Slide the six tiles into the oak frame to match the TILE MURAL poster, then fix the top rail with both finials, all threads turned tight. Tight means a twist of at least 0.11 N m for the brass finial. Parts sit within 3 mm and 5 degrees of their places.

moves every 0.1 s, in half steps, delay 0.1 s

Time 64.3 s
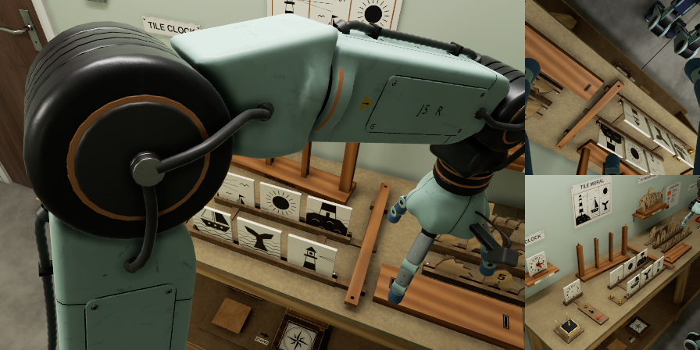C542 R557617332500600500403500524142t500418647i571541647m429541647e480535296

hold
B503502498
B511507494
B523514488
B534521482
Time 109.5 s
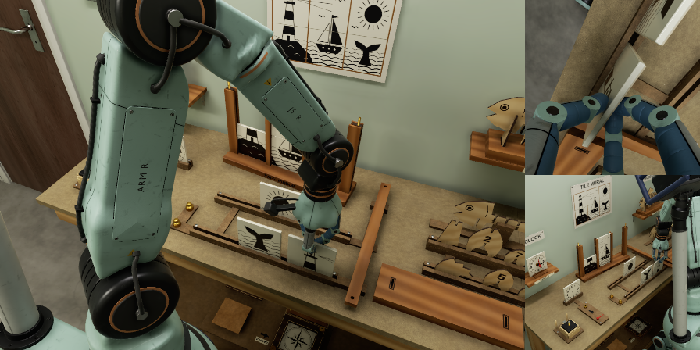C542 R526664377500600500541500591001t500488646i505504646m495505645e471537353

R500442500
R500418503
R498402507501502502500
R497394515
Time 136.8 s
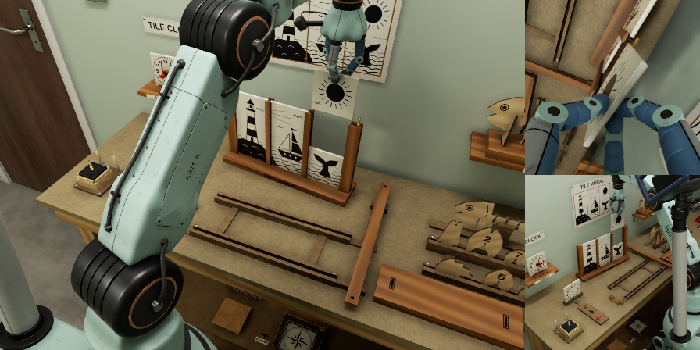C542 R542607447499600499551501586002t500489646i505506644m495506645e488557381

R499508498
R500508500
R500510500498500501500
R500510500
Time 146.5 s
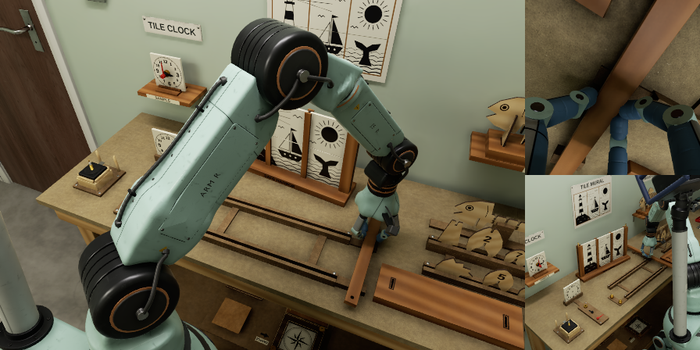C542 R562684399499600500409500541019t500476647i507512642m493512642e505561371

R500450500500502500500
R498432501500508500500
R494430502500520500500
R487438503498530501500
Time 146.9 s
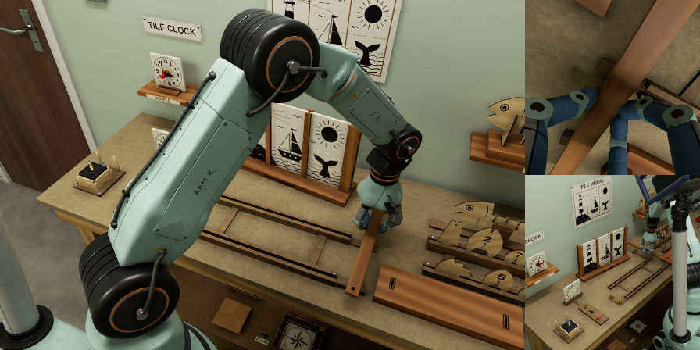C542 R562672399500600500411500546019t500476647i507512642m493512642e499555368

R476444505498536501500
R467450510497538500500
R457456513497538500500
R449458516498536501500
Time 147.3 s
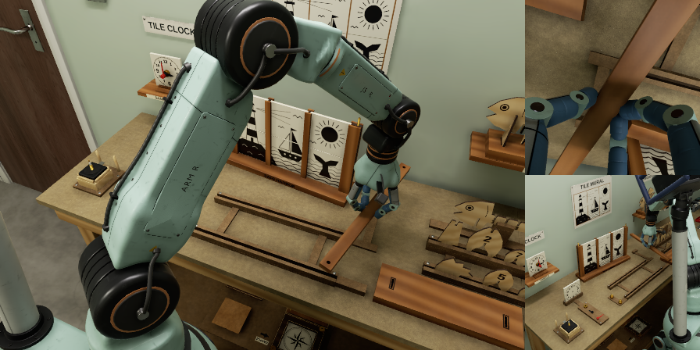C542 R556660400500600499427501568019t500476647i507512642m493512642e491549366

R447460516498536501500
R447462516497536502500
R449462519497538502500
R450462521498538501500
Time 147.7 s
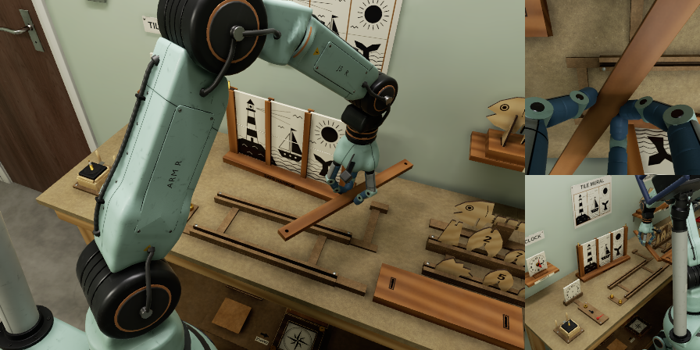C542 R545652404499600497448502585019t500476647i507512642m493512642e482544364

R451462525498538501500
R454462528498536501500
R457464533497536500500
R460464536497536500500
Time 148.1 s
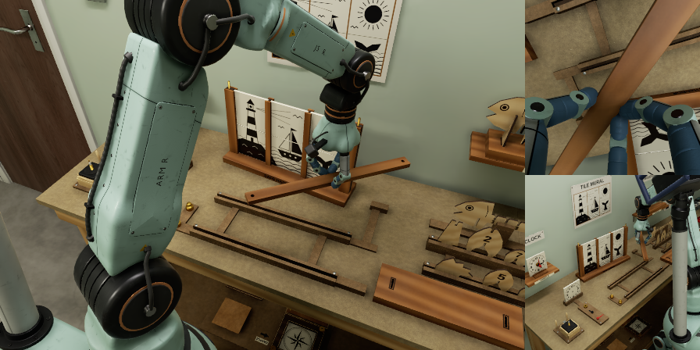C542 R534643410498600497474503597019t500476647i507512642m493512642e475541362

R462464539498538501500
R463464541498538501500
R467464546497536500500
R469464549497536500500
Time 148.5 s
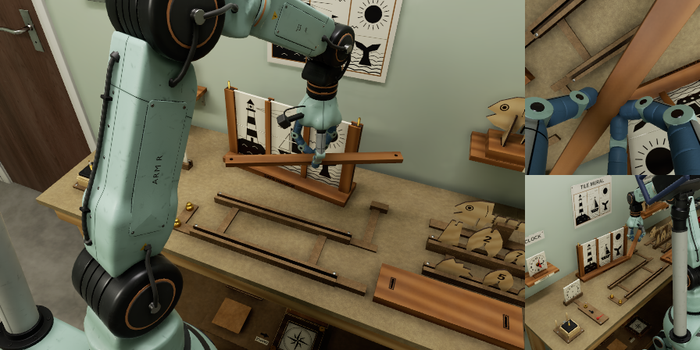C542 R526636419498600495502505600019t500476647i507512642m493512642e472540363

R469464549497538500500
R471466550497538500500
R470466553499536498500
R467468556499534498500
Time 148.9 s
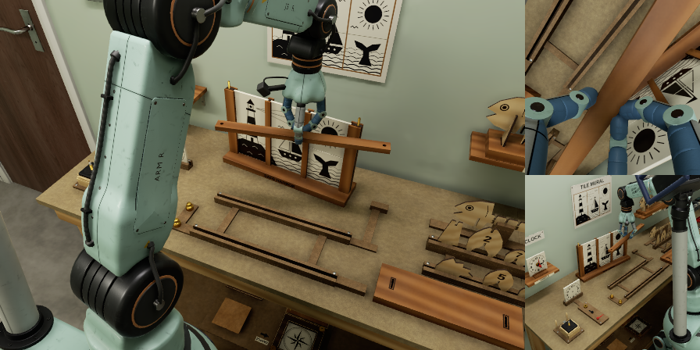C542 R519628430497600494530507595019t500476647i507512642m493512642e472542366

R463472561498532501500
R463482564498526501500
R469490554500514500500
R478498537500506500500
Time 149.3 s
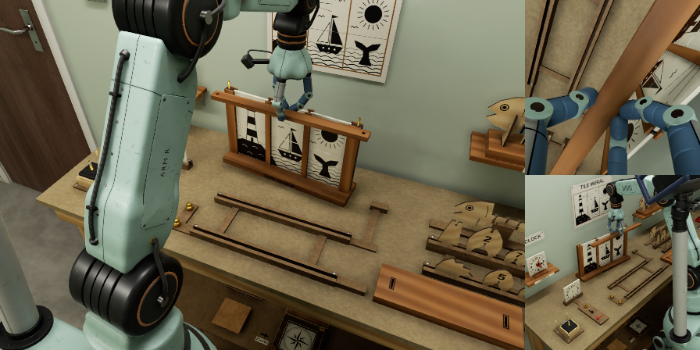C542 R512623443496600493549508587019t500476647i507512642m493512642e472545373

R487500523
R493502510
R498500504
hold
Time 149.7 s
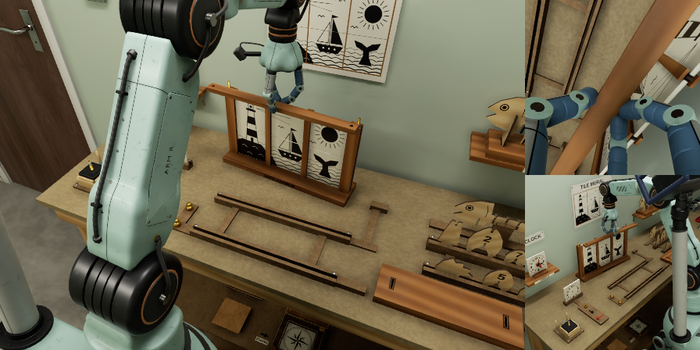C542 R509623447496600493551508586019t500476647i507512642m493512642e472546375

hold
hold
R504500509
R509500518
R513500527
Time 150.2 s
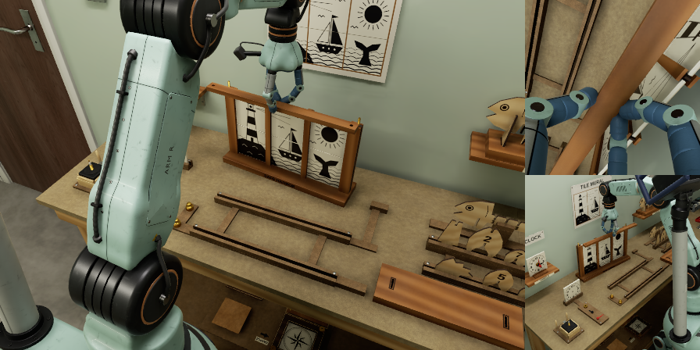C542 R510623449496600493550508586019t500476647i507512642m493512642e473548377

R516500531
R516500533
R516500533
R516500533
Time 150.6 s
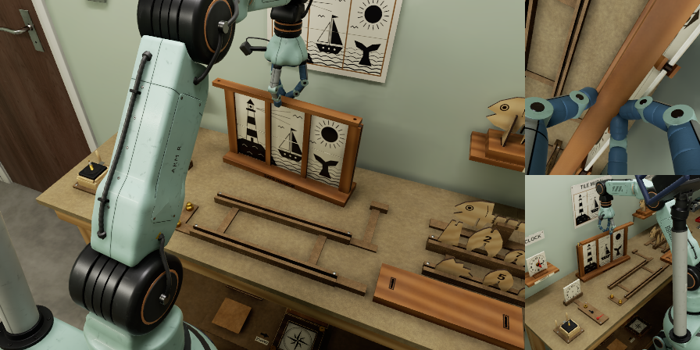C542 R513623455496600493550508586019t500476647i507512642m493512642e476553383

R517500532
R515502529
R511504521
R507504512
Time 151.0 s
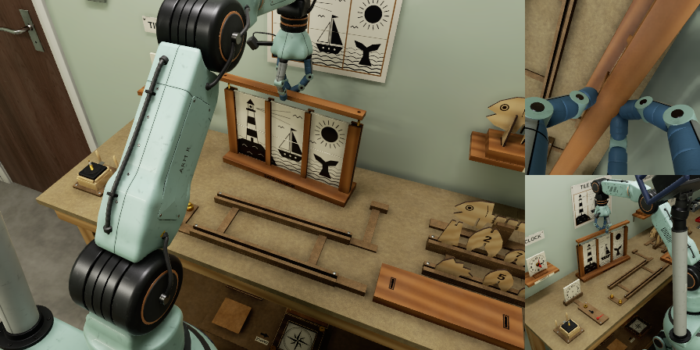C542 R516623462496600493551508586019t500476647i507512642m493512642e480559389

R504502505
hold
hold
hold
R497504500499502498500
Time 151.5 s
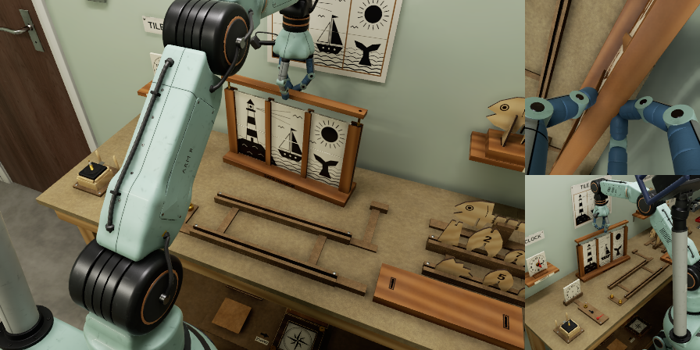C542 R517624463496600493551508586019t500476647i507512642m493512642e480560390

R497508500
R498510501
R500510500
R500510500
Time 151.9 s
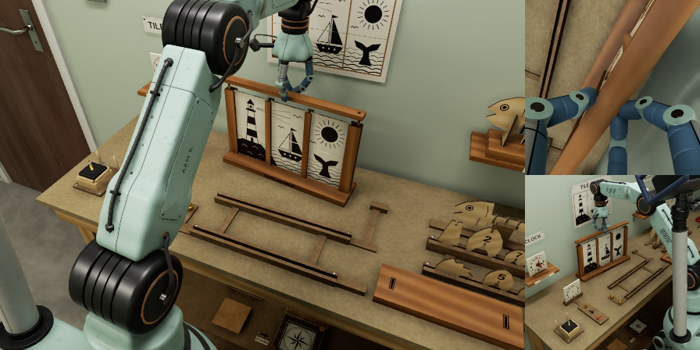C542 R517625463497600493551508585019t500476647i507512642m493512642e480560390

R500512500
R500500500t500517493i497490497m504490496
Rt500518492i496489496m505489496
hold
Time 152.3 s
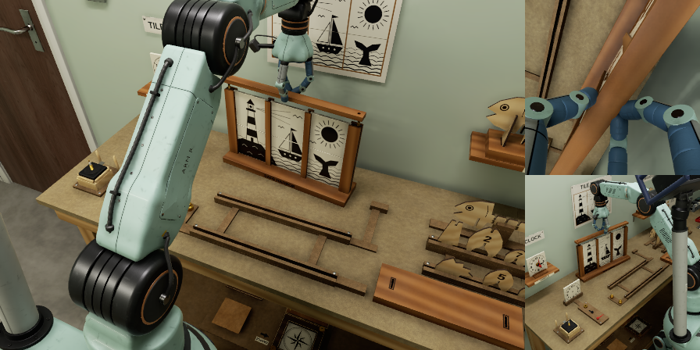C542 R517625463496600493551508585019t500476647i507512642m493512642e480560390

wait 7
R500502500t500518493i497490496m504490496
hold
hold
hold
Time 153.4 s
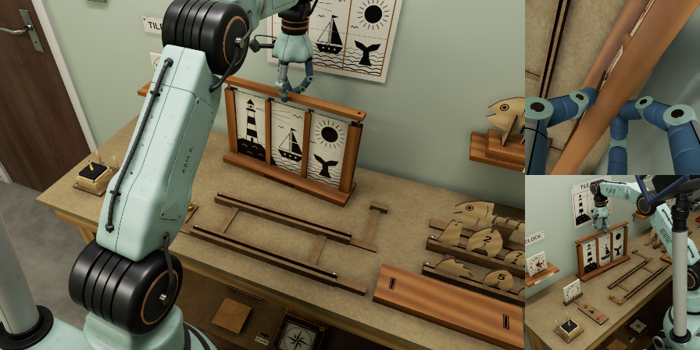C542 R517625463497600493551508585019t500476647i507512642m493512642e480560390

R500498500t500517493i497491497m503490497
R500496500i498491497m502491497
R500494500t500516493
R503496500
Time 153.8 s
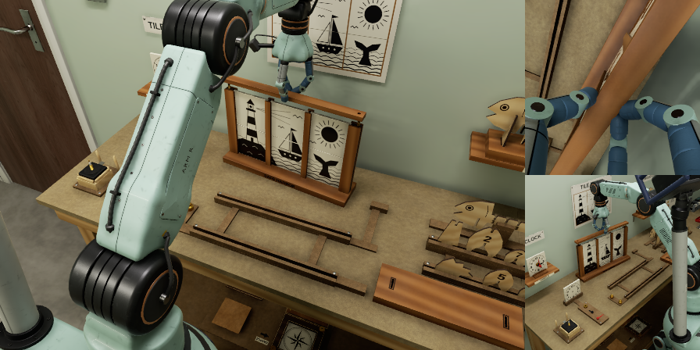C542 R517625463496600493551508585019t500476647i507512642m493512642e480560390

R504500499498500501500
R504506499
R502510499
R500510500
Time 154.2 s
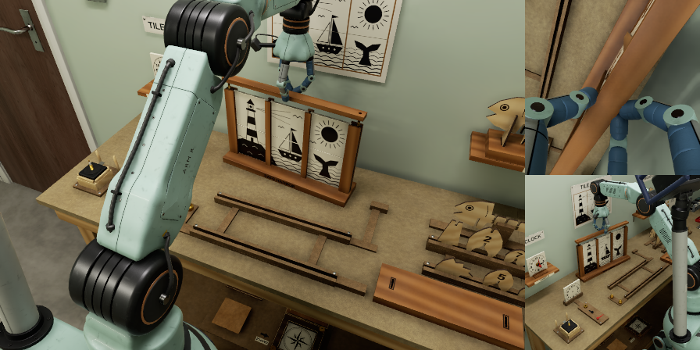C542 R518626463496600492551509585019t500475647i507512642m493512642e480561391

R500510500
R500510500
R500510500
R500510500
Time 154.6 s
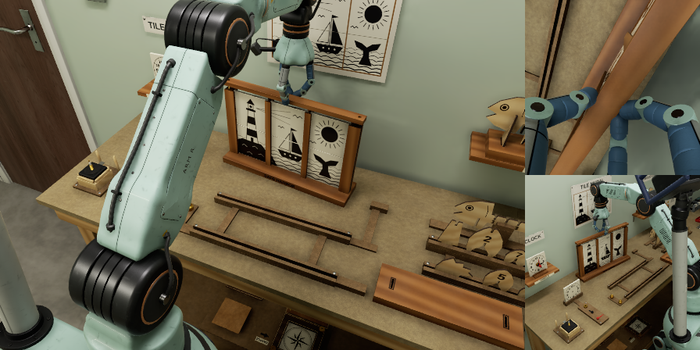C542 R517628463496600492551509585019t500475647i507512642m493512642e480561391

R500510500
R500510500
R499510498
R499508498
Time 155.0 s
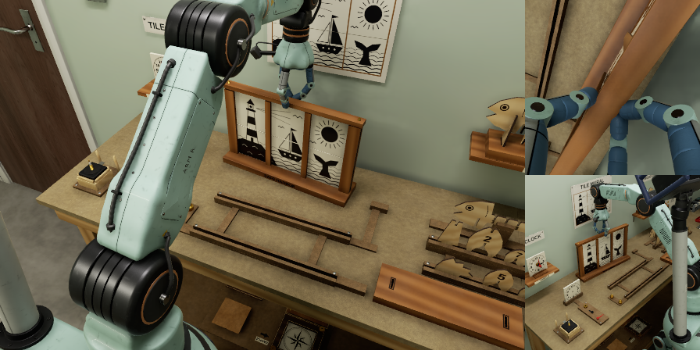C542 R517630463496600492551509585019t500475647i507512642m493512642e480561391

R500504500
hold
hold
R500500500t500517493i497490497m503490497
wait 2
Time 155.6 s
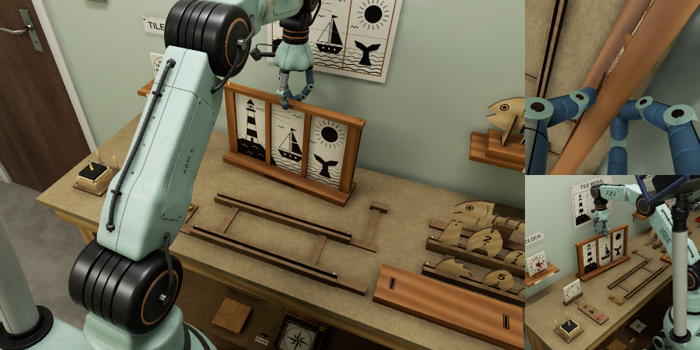C542 R517631463496600492551509585019t500476647i507512642m493512642e480561391

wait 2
Rt500516493i498492497m502492497
Rt500508496i505497501m495496500
Rt500498499i515502504m485502504
Rt500494500i519504505m481504505
Rt500494500i519504504m482506504
Rt500495500i513503502m487503502
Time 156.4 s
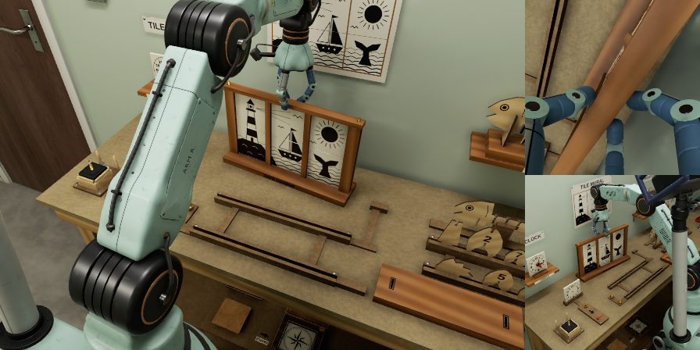C542 R517631463496600492551509585041t500470647i524515646m476515646e480561391

Rt500498500i504501501m495500501
Rm500499500
R500496500t500501500i498499500
R500484500
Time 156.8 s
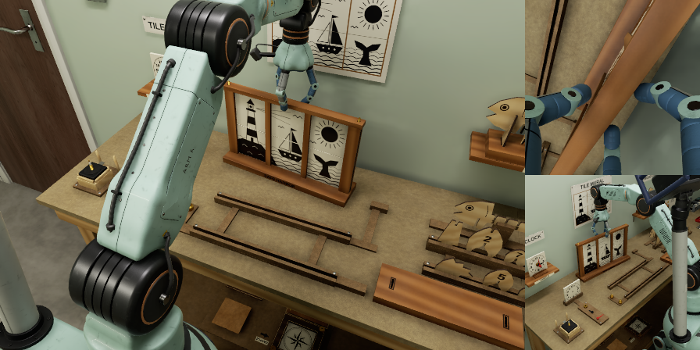C542 R517630463496600492551509585048t500468647i528516647m472516647e480561391

R500464500500496500500
R499436498501486502500
R495420496503476500500
R490420493503470500500
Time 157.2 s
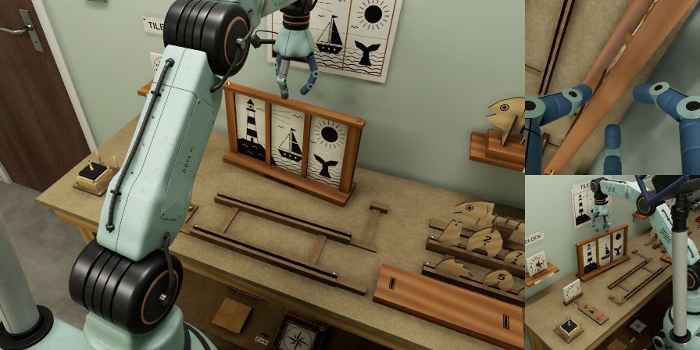C542 R517618462496600493543508590047t500469647i527516647m473516647e480559390

R479430489502464503500i499500500m501499500
R471446485502462503500
R464466480503462500500t500501500i499499500m501499500
R455486474503462500500
